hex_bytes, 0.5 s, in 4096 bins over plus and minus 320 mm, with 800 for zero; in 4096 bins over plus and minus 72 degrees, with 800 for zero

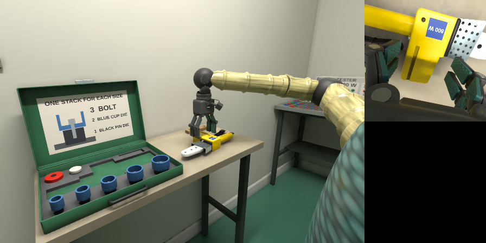R 86 281 787, 0 100 0, -78 0 -63, 88. Base. Camera 1142, -1 28 96, 100 2 0

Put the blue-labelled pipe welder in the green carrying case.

8017FB83E800800800923800800800
